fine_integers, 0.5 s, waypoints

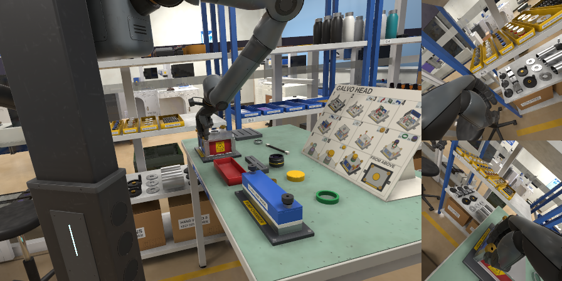R 370 -173 108, -1 -1 -100, 78 63 -1, 16, tips 17 31 123, 25 63 124, 6 64 123, -14 42 57. L 300 375 89, 0 -1 -100, -71 -70 1, 12, tips 16 -32 123, 25 -61 124, 6 -61 125, -13 -40 67. Base. Camera -589 -522 377, 91 31 -28, 30 -95 -8
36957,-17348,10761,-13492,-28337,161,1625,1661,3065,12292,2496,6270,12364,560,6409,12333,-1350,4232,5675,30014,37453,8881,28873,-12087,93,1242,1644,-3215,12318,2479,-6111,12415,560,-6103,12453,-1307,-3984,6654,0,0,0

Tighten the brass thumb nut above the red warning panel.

37307,-17186,10863,-26388,-17034,154,142,1857,4403,11894,2494,5806,12282,560,5779,12143,-1327,4148,5729,30086,37497,8832,28871,-12086,84,1238,1642,-3226,12318,2461,-6118,12413,560,-6109,12450,-1320,-3983,6664,1,0,3
